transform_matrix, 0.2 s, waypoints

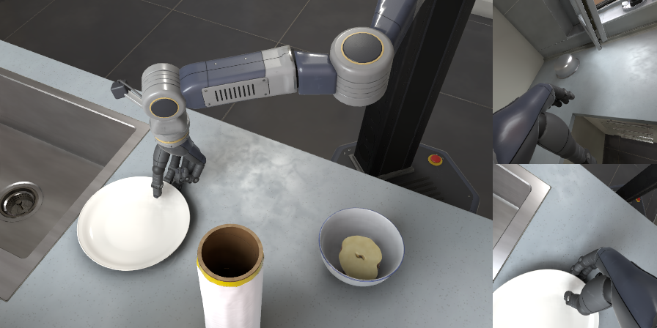R 199 -754 23, 34 -45 -82, -50 65 -57, 17, tips 15 32 124, 24 64 125, 6 64 125, -10 40 67, -21 39 59. L 418 -54 315, 5 -11 -99, -98 17 -7, 96, tips 15 12 123, 21 -106 124, 4 -106 125, -13 -107 122, -28 -104 102. Camera 805 -799 822, -60 21 -78, 32 95 0
right matrix: -0.795 -0.500 0.345 0.199 -0.607 0.653 -0.453 -0.754 0.002 -0.569 -0.822 0.023; gripper: 0.017; thumb: 0.015 0.032 0.124; index: 0.024 0.064 0.125; middle: 0.006 0.064 0.125; ring: -0.010 0.040 0.067; little: -0.021 0.039 0.059
left matrix: -0.174 -0.983 0.051 0.418 -0.980 0.168 -0.106 -0.054 0.096 -0.068 -0.993 0.315; gripper: 0.096; thumb: 0.015 0.012 0.123; index: 0.021 -0.106 0.124; middle: 0.004 -0.106 0.125; ring: -0.013 -0.107 0.122; little: -0.028 -0.104 0.102

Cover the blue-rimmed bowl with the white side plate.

right matrix: -0.795 -0.499 0.346 0.199 -0.607 0.652 -0.455 -0.754 0.002 -0.571 -0.821 0.023; gripper: 0.016; thumb: 0.015 0.035 0.124; index: 0.024 0.067 0.125; middle: 0.006 0.067 0.126; little: -0.021 0.039 0.060
left matrix: -0.175 -0.983 0.052 0.418 -0.980 0.168 -0.108 -0.054 0.097 -0.070 -0.993 0.315
